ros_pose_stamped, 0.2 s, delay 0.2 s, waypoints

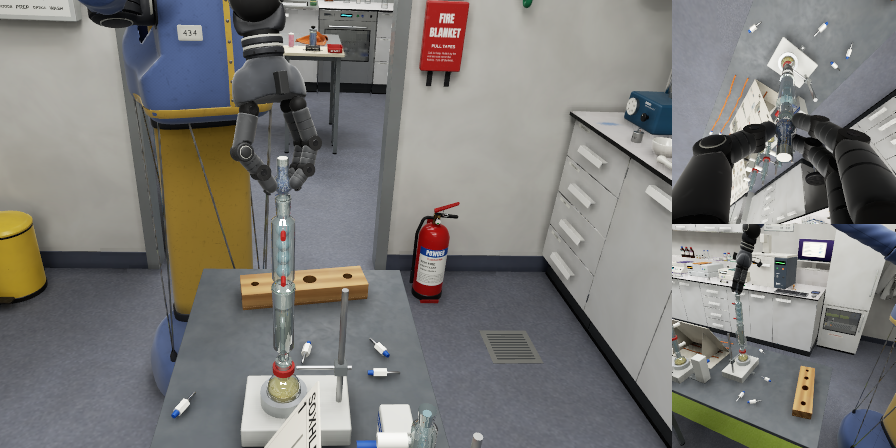R 1022 -41 505, 31 5 -95, -22 97 -2, 16, tips 0 -21 176, 15 19 178, -15 15 178. Camera 1770 -252 838, -82 33 -47, 36 93 4
pose: {position: {x: 1.0224, y: -0.0408, z: 0.5049}, orientation: {x: -0.112, y: 0.981, z: 0.009, w: 0.157}}
gripper: {position: 0.0164}
thumb: {thumb_x: 0.0000, thumb_y: -0.0215, thumb_z: 0.1760}
index: {index_x: 0.0152, index_y: 0.0195, index_z: 0.1781}
middle: {middle_x: -0.0152, middle_y: 0.0153, middle_z: 0.1775}

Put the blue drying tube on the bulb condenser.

pose: {position: {x: 1.0229, y: -0.0406, z: 0.5035}, orientation: {x: -0.111, y: 0.981, z: 0.011, w: 0.160}}
gripper: {position: 0.0193}
thumb: {thumb_x: 0.0000, thumb_y: -0.0238, thumb_z: 0.1761}
index: {index_x: 0.0152, index_y: 0.0216, index_z: 0.1782}
middle: {middle_x: -0.0152, middle_y: 0.0175, middle_z: 0.1776}
